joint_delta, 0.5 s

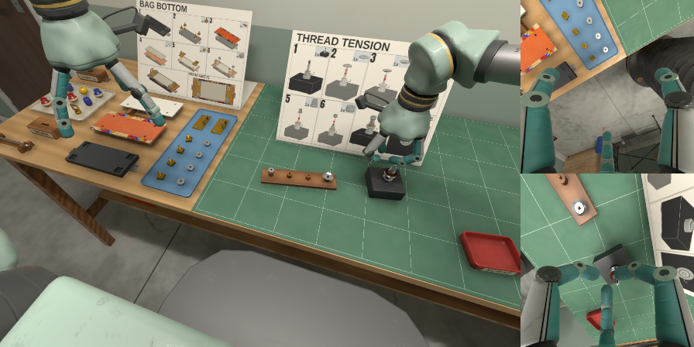R joints 105 22 -112 82 -100 91 -104, 563 -116 912, 0 0 -100, 67 -74 0, 24, tips 0 -20 132, 17 10 133, -17 9 132. L joints 126 71 -97 116 -121 139 -95, 360 378 1071, 0 0 -100, 0 -100 0, 142, tips 0 82 147, 71 -41 147, -71 -41 147. Torso joints 301. Base. Camera 98 26 1331, 60 21 -77, 32 -95 0

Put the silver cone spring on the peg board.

R496535486492497495459501t500501500i500500500m500500500 L500501500500500500499500 B500500500
